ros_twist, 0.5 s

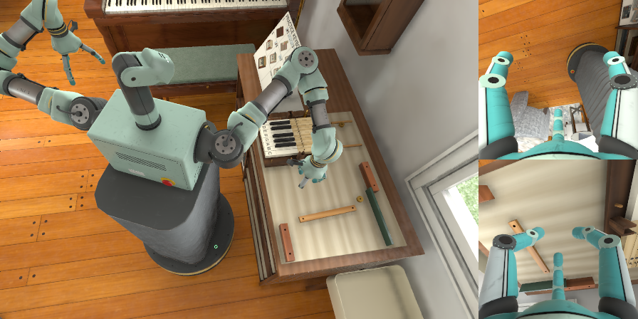R 159 -510 126, -2 1 -100, 93 -36 -2, 52, tips 0 -34 147, 29 17 147, -29 17 146. L 289 454 300, 0 0 -100, 64 -76 0, 142, tips 0 82 147, 71 -41 147, -71 -41 147. Base. Camera -339 -325 1082, 47 8 -88, 27 -96 5

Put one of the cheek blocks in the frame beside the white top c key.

right_twist: {linear: {x: -0.227, y: -0.017, z: -0.039}, angular: {x: -0.01, y: -0.02, z: -0.78}}
right_gripper: {position: 0.052}
right_thumb: {thumb_x: 0.000, thumb_y: 0.000, thumb_z: 0.000}
right_index: {index_x: 0.000, index_y: 0.000, index_z: 0.000}
right_middle: {middle_x: 0.000, middle_y: 0.000, middle_z: 0.000}
left_twist: {linear: {x: 0.000, y: -0.002, z: 0.001}, angular: {x: 0.00, y: 0.00, z: 0.00}}
left_gripper: {position: 0.142}
left_thumb: {thumb_x: 0.000, thumb_y: 0.000, thumb_z: 0.000}
left_index: {index_x: 0.000, index_y: 0.000, index_z: 0.000}
left_middle: {middle_x: 0.000, middle_y: 0.000, middle_z: 0.000}
cmd_vel: {linear: {x: 0.000, y: 0.000}, angular: {z: 0.000}}
